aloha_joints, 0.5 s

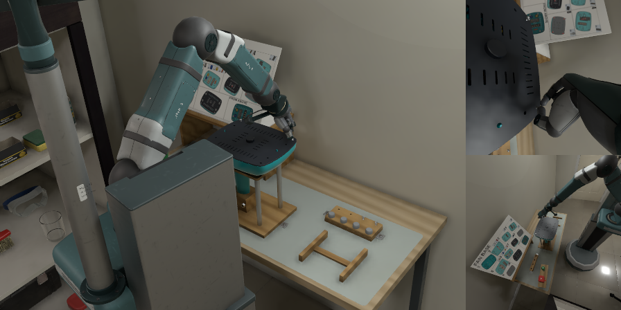R joints 78 39 101 1 -39, 182 -606 290, -34 -22 -91, 67 -73 -8, 0, tips 17 34 107, 19 53 108, 6 45 63. Torso joints 716. Base. Camera -866 448 1194, 66 -52 -54, -65 -76 -7
[1.357, 0.674, 1.762, 0.025, -0.682, 0.00, 0.017, 0.034, 0.107, 0.019, 0.053, 0.108, 0.006, 0.045, 0.063, 0.716, 0.000, 0.000, 0.000]

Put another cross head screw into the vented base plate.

[1.361, 0.677, 1.758, 0.026, -0.685, 0.00, 0.018, 0.042, 0.103, 0.020, 0.046, 0.104, 0.006, 0.045, 0.063, 0.716, 0.000, 0.000, 0.000]
